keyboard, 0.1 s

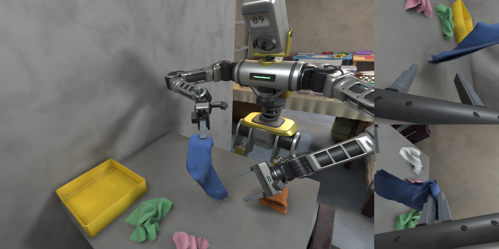R 28 341 555, -9 42 -90, -7 -91 -41, 8. L 159 533 496, -84 52 15, -31 -69 66, 76. Base. Camera 637, -4 45 89, 100 8 0

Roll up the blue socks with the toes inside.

R> x1 L> k6 e4 j1
